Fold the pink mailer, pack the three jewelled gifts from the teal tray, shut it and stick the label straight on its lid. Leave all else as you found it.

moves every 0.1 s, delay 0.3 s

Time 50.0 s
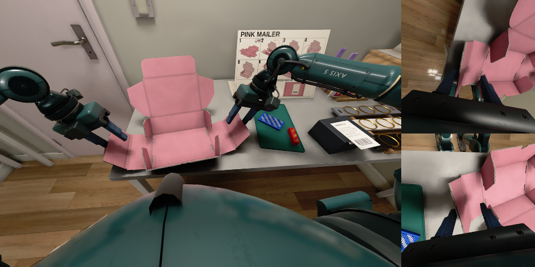C550 R533586333466594493409465479055e615538297 L436585311534594508591465521055e372527247 E490549

hold
R500499499 L500499500
hold
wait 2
R491513500499500505500 L508513503501500495500
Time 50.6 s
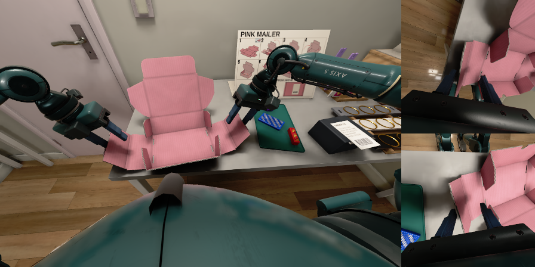C550 R533586333467594493408466479055e615537297 L436585311533594508592466521055e372527247 E490549

R483525499498500509500 L515525506502500491500
R478529497497500510500 L520529507501500490500
R478522496498500508500 L521522506501500492500
R478506495500500503500e491501510 L522506504501500497500e506498515
R478491495501500498500 L522491504500500502500
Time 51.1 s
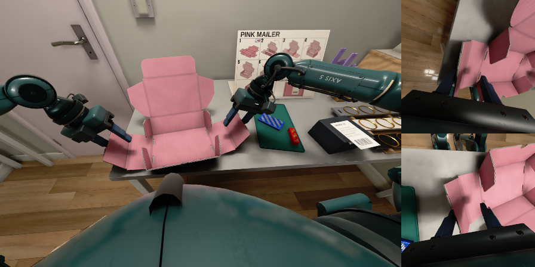C550 R530591332461592491411460480055e615540298 L439590312539592509589460521055e372529248 E490549

R475480494501500496500 L525480505500500504500
R472479493501500495500 L529479506499501505500
R467481493501500495500 L533482507499501505500
R469488493501500496500 L531488507499500504500
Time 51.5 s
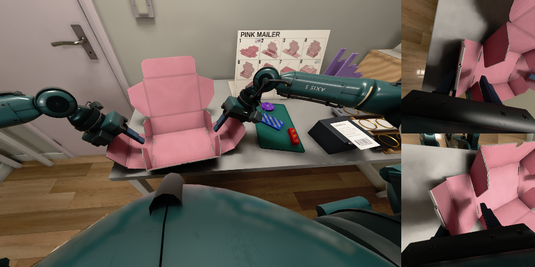C550 R521594331456590490413455480055e611542301 L447593315543590510587455520055e375530254 E490549

R492498498 L508497502
R518505504 L482505496500500501500e491501487
R534510507500500499500 L466511492500500501500e484506476
R536510508501500498500e522500483 L465509492500500502500e484507475
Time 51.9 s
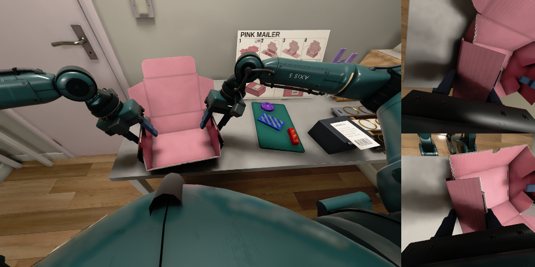C550 R509587328463593492410462480056e600538310 L459586317537593508590462520056e382524266 E490549

R532496507501500497500 L468496493499500503500e487502477
R526480506501500496500 L474481495499500504500e492494482
R515482503 L484482497
L494492499
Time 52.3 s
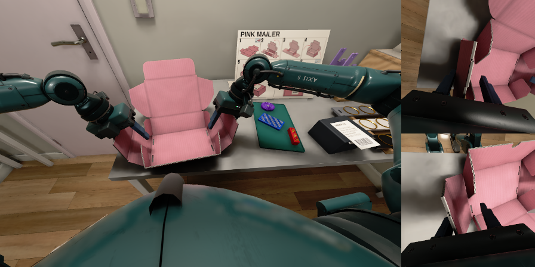C550 R519590330465593492409464480055e607539305 L449589315535593508591464521055e377525258 E490549

R501500500
R500500500
R500499500 L499499500500500500540
R502493500 L493490498500500502540
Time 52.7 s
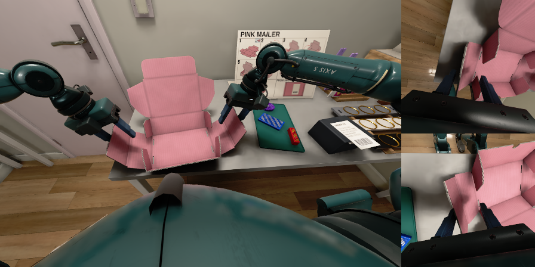C550 R526585332468594493408467479055e610536302 L442584313532594507592467521055e375524253 E490549

R505485500 L485479496499501504540
R508477499500500501500 L478466492500505506540
R512473500 L476461491501510508535
R522477502499500501500 L490471493503523510500e504486501
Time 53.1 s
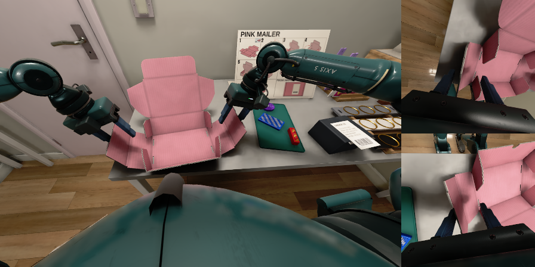C550 R527584332468594493408467479055e611536302 L441582313531595507592468521064e375523252 E490549

R531485505499500502500 L508487497505535512500e511484516
R537494508 L521500500507541512500e514487523
R537501508500500503500 L524504501507542512500e516490526
R530511507499500505500 L525505502507542511500e517492526
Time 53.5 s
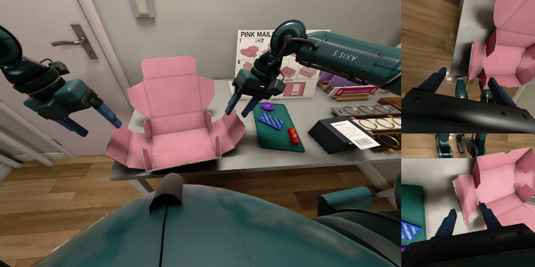C550 R532574332467594493408466479055e614533299 L433569310522597505597478505100e375519249 E490549

R521521505498500508500 L526504503507543511500e516492524
R509529502497500510500 L526505503507543511500e517493523
R498531499498500511500 L525506502507542510500e518494522
R489529497498500509500 L524512502507539509500e516499520
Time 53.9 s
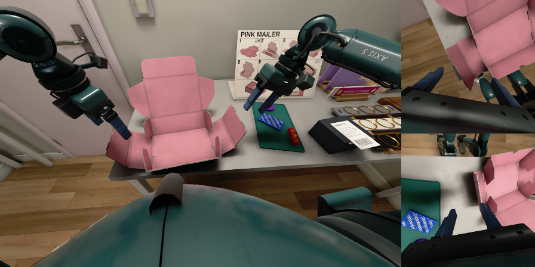C550 R546574335462592492410461480055e621535289 L442569310507600506585497447108e381514259 E490549

R484522497499500506500 L520519502506533508500e514502518
R484514497 L512525501504520505500
R487507497500500501500 L505525501
R492503498 L500520504501500500500
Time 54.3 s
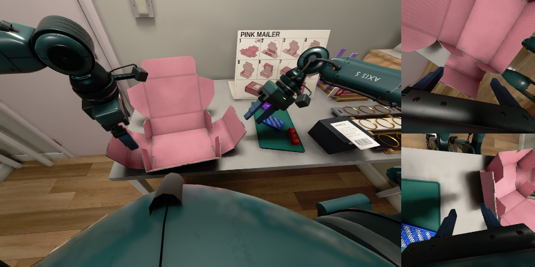C550 R547586335449585489417448482055e624539285 L453572311498599515539515409108e388512268 E490549

L499513510502498500500
L498508516503497500500
L497510520503497500500
L496513519501497500500
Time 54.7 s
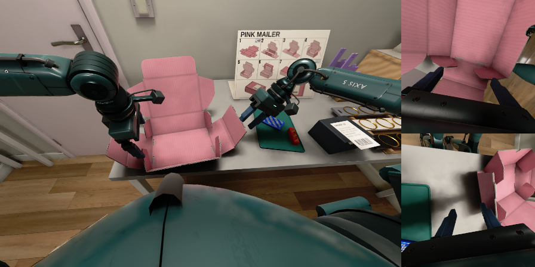C550 R541590334447584488418446482055e623541287 L456582312496598519522520404108e390516273 E490549

L497514515499498500500
R500499500 L498514508495499499500
L499512503493499498500
L499510501495499499500
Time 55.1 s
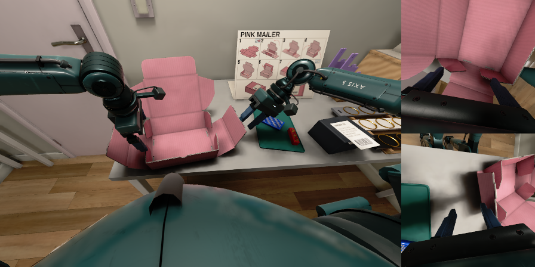C550 R541590334447584488418446482055e623541287 L455584320496598521525522406108e391517275 E490549

hold
hold
hold
L502506498501502501460
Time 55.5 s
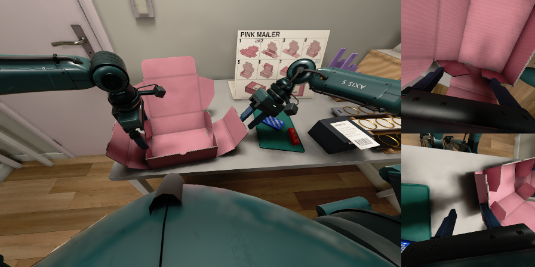C550 R541590334447584488418446482055e623541287 L454586322498599512525512404108e393520277 E490549

L504507497500504501460
L504508495500505501460e503498502
L503509495500503501460
L502509493499502500460
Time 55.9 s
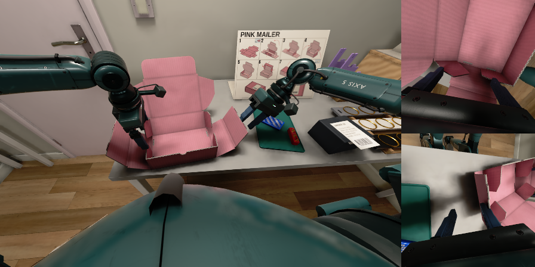C550 R541590334447584488418446482055e623541287 L455586322498599511524512404105e393520277 E490549

L501510494498501500467
L500510495495501499500
L500510496493500498500
L499509498494500498500
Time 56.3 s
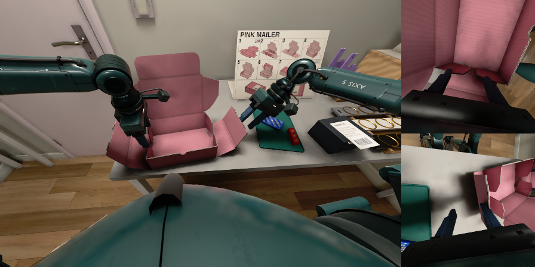C550 R541590334447584488418446482055e623541287 L457587319497599512518512402068e393519278 E490549

L499509498495501499500
L499509498
L499509498498500500500
hold
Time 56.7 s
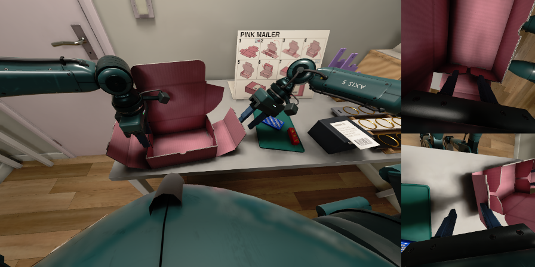C550 R541590334447584488418446482055e623541287 L457588317500600503517503401044e393520278 E490549

hold
R484499497499500505500
R468498493498501509500
R462497491497500512500
R464496492497500511500
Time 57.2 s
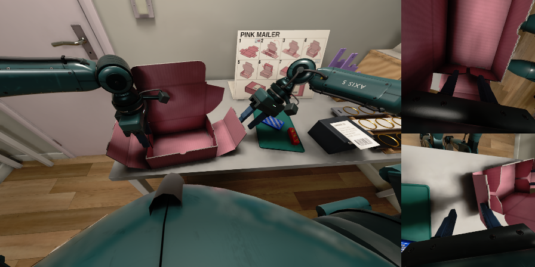C550 R541590334447584488418445482055e623541287 L457588316501600501516501401043e394521279 E490549

R461496492498500509500e491502513
R456495492
R460498493503502497500
R467500496509505489500
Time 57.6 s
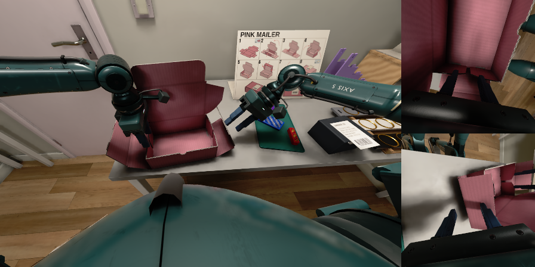C550 R528589331435575486427434484055e620543291 L457588317501600501516501401046e393521278 E490549

R475504499515507480500
R481508502520509474500
R488513505525510472500
R495515508528509473500
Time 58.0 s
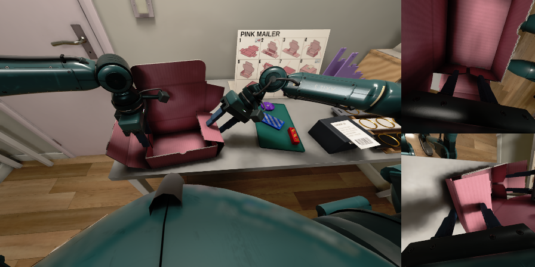C550 R512587328437577492425436483055e613541299 L457587316501600501516501401043e393520278 E490549

R499514510529506476500
R500512510528504480500
R500507507518502488500
R500503504507501495500
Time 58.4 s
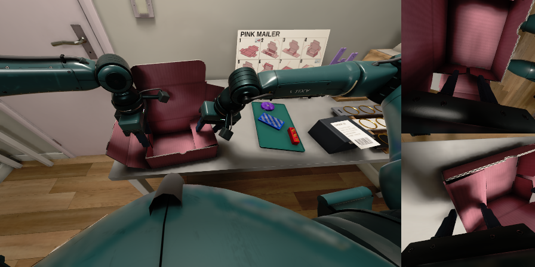C550 R507591329470592527405476479055e597532312 L457587317501600501516501401043e394520279 E490549

hold
hold
hold
R501507501500500500490
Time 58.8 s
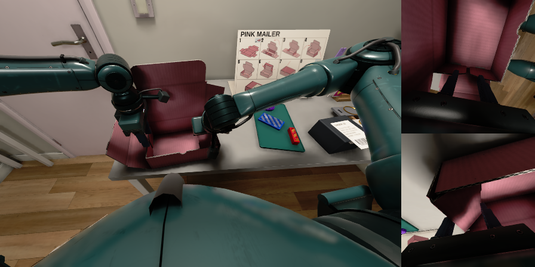C550 R507594331489585552402500479055e584531318 L457587316501600501516501401043e394520278 E490549

R504513502500500500490
R507513502499500500460
R508508502499500500490
R507502502500500499460
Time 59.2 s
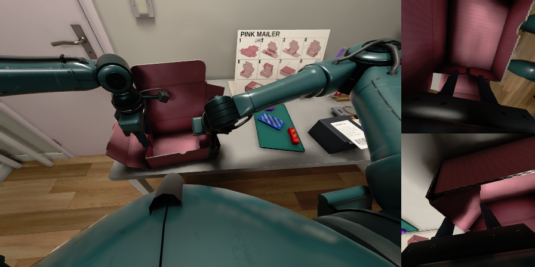C550 R507595332489584552402500479049e584531318 L457587317501600501516501401043e394520279 E490549

R507498502500500499465
hold
R505499502
hold
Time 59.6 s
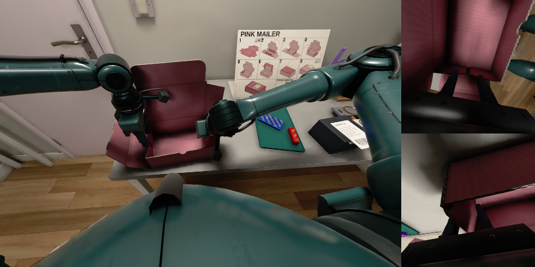C550 R510598332488585552402500479031e587533317 L457587316501600501516500401043e394520278 E490549

hold
hold
hold
hold
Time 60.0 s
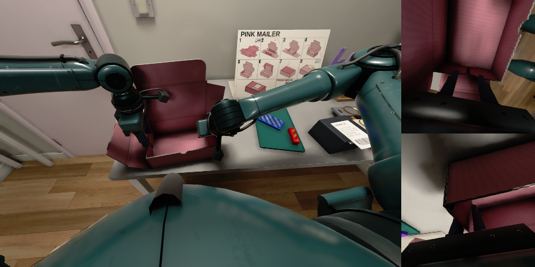C550 R510598332488585552402500479017e588533316 L458587316501600501516500401044e394520278 E490549

hold
hold
hold
hold
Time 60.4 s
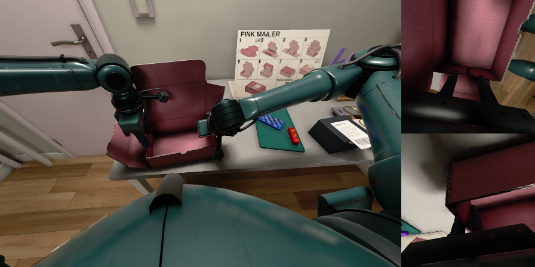C550 R511598332489585552402500479012e588533316 L457587316501600501516500401044e394520278 E490549

hold
R500499501
R501498501
hold
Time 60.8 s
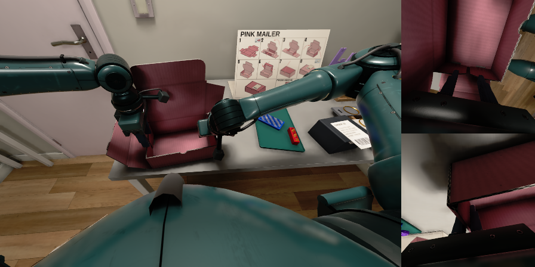C550 R511598332490585552402501479009e588532316 L457587316501600501516500401044e393520278 E490549

hold
hold
hold
hold
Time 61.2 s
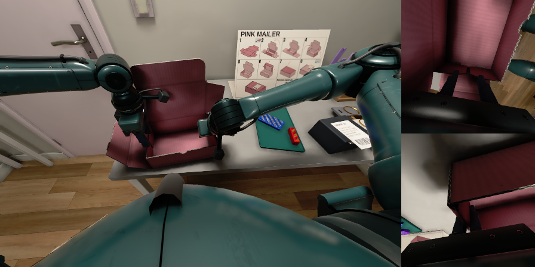C550 R511597332490585552402502479008e588532316 L457587316501600501516500401044e394520278 E490549

R500502501500500502508
R500505501
R499508501
R499510501500500501508
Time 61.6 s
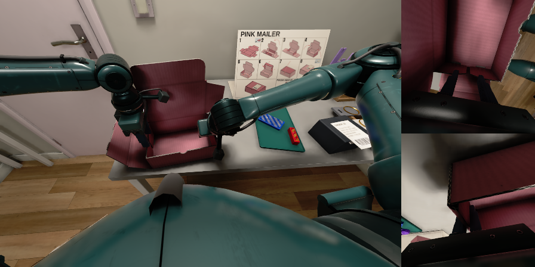C550 R511597332491585552402502479008e588532316 L457587316501600501517500401044e394520278 E490549

R499514501
R500519501
R499523500498499499508
R499524500
